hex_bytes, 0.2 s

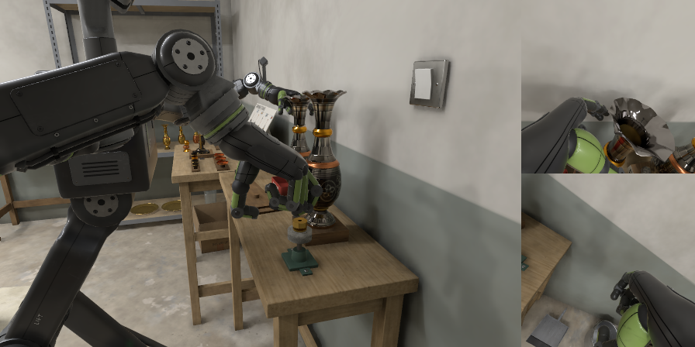R 16 189 397, 0 100 0, 100 0 7, 26, tips 17 18 106, 16 76 108, 6 44 74, -10 40 66, -21 39 59. L 116 124 1098, 20 51 -83, -97 -1 -23, 94, tips 15 8 124, 23 -101 125, 7 -101 126, -10 -40 66, -21 -39 59. Base. Camera 429, -1 30 96, 100 2 0

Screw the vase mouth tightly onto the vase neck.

8087FF7FD800800800B9D8008008008008008008008008008008008008008008007F57F965E8327337E2048800800800800800800800800800800800800800800800800800800
